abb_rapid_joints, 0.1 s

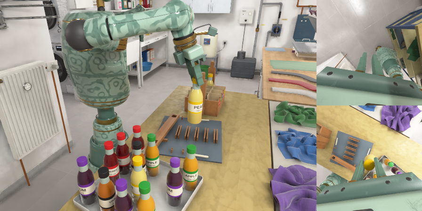R joints 80 127 -68 105 -103 95 -44, 211 -638 1202, 34 -4 -94, -8 -100 1, 28. L joints 88 78 -70 94 137 -131 65, 414 494 1160, 0 0 -100, 3 -100 0, 16. Torso joints 418. Base. Camera -180 -1239 1440, 35 84 -42, 92 -39 -2
T_ROB_R: MoveAbsJ [79.9,127.4,-67.6,104.9,-102.8,94.9,-43.9], vmax, fine, tool0;
T_ROB_R: g_MoveTo 28.3;
T_ROB_L: MoveAbsJ [87.6,77.8,-69.9,93.7,137.4,-131.2,65.0], vmax, fine, tool0;
T_ROB_L: g_MoveTo 16.2;
Set_torso [417.5];
Set_base [0.0,0.0,0.0];

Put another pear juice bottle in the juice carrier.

T_ROB_R: MoveAbsJ [80.6,122.3,-65.6,110.1,-104.7,95.6,-37.7], vmax, fine, tool0;
T_ROB_R: g_MoveTo 18.2;
T_ROB_L: MoveAbsJ [87.6,77.9,-69.8,93.7,137.4,-131.1,64.8], vmax, fine, tool0;
Set_base [0.1,0.0,0.0];
